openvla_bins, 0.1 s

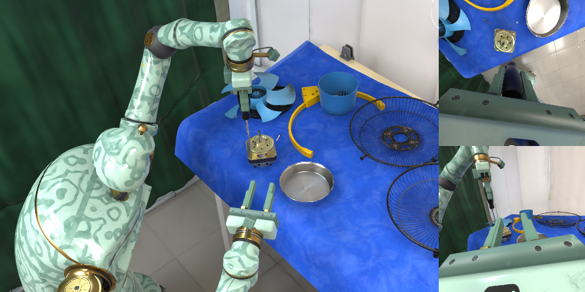R 102 100 1371, 27 -81 52, 93 8 -35, 36. L 68 -116 1519, 11 71 70, -3 70 -71, 29. Camera 1253, -12 -71 -70

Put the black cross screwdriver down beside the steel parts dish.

125 134 134 119 124 124 84 128 128 128 128 128 128 0
